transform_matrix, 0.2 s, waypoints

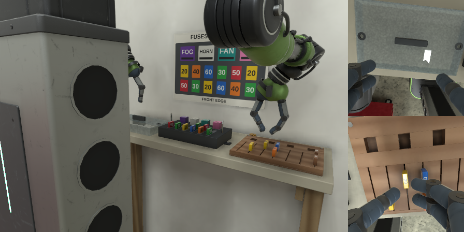R 438 -227 934, 0 0 -100, -2 -100 0, 14, tips 0 -16 145, 12 15 146, -12 15 146. L 405 312 986, 4 1 -100, -1 -100 -1, 80, tips 0 50 145, 12 -48 147, -12 -48 147. Base. Camera -296 -344 1118, 83 52 -22, 54 -84 1
right matrix: 1.000 -0.024 0.002 0.438 -0.024 -1.000 -0.001 -0.227 0.002 0.001 -1.000 0.934; gripper: 0.014; thumb: 0.000 -0.016 0.145; index: 0.012 0.015 0.146; middle: -0.012 0.015 0.146
left matrix: 0.999 -0.013 0.040 0.405 -0.014 -1.000 0.011 0.312 0.040 -0.012 -0.999 0.986; gripper: 0.080; thumb: 0.000 0.050 0.145; index: 0.012 -0.048 0.147; middle: -0.012 -0.048 0.147
base: 0.000 0.000 0.000

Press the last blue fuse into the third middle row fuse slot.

right matrix: 1.000 -0.024 0.001 0.437 -0.024 -1.000 -0.001 -0.257 0.001 0.001 -1.000 0.904; gripper: 0.015; thumb: 0.000 -0.017 0.146
left matrix: 0.999 -0.013 0.041 0.405 -0.014 -1.000 0.012 0.312 0.040 -0.013 -0.999 0.986; gripper: 0.081; thumb: 0.000 0.049 0.146
